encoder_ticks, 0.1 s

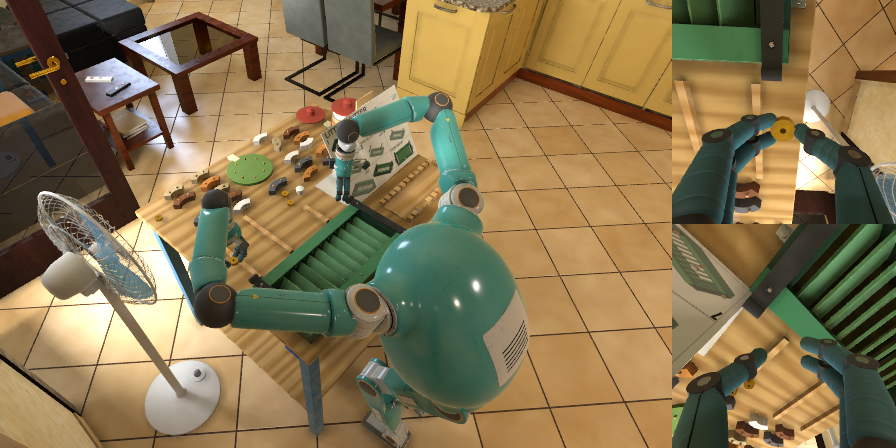R joints 143 73 -95 113 116 -78 -71, 468 -133 135, 2 12 -99, -73 68 6, 36, tips 0 -27 145, 12 26 146, -12 26 146. L joints 135 82 -93 99 -71 90 133, 527 282 123, 0 1 -100, 1 100 1, 18, tips 0 19 145, 12 -16 146, -12 -16 146. Torso joints 338. Base. Camera -205 659 1122, 44 -51 -74, -76 -66 0
3676,2879,971,3332,3364,1158,1245,36,0,-27,145,12,26,146,-12,26,146,3582,2985,989,3174,1239,3070,3564,18,0,19,145,12,-16,146,-12,-16,146,338,0,0,2048

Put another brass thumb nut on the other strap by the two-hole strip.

3659,2779,944,3200,3347,1165,1344,37,0,-28,145,12,26,146,-12,26,146,3602,3047,995,3310,1254,3066,3652,3,0,11,142,12,-10,145,-12,-10,144,338,0,0,2048
